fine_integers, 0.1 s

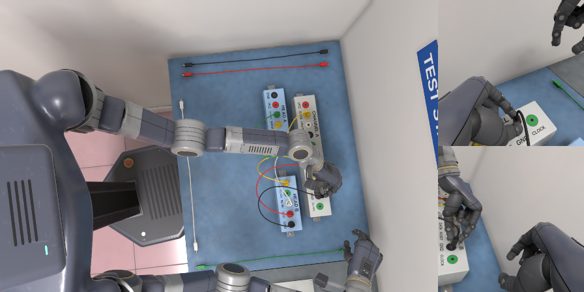R 680 -265 1001, 14 28 -95, 68 67 30, 12, tips 15 28 124, 15 66 126, 6 43 74, -10 40 66, -22 40 59. L 657 -132 916, -16 -55 -82, -96 29 -1, 0, tips 15 -35 124, 16 -57 126, 7 -45 63, -10 -43 56, -22 -42 51. Base. Camera 349 -27 2012, 2 11 -99, 97 -23 0
68027,-26469,100122,11745,28446,4901,1169,1489,2785,12441,1490,6562,12577,624,4345,7403,-958,3986,6615,-2154,3960,5929,65721,-13245,91641,15582,-21032,4991,48,1527,-3521,12437,1595,-5664,12553,676,-4476,6287,-1043,-4270,5613,-2172,-4155,5125,0,0,0

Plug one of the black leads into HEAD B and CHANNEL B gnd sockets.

68037,-26453,100121,11745,28448,4898,1179,1560,2792,12466,1477,6598,12525,617,4369,7410,-960,3978,6612,-2161,3967,5909,65638,-13196,91061,15586,-21021,4976,0,1750,-5000,11928,1847,-4204,11981,673,-4474,6272,-1069,-4258,5597,-2128,-4151,5126,6,-7,-1
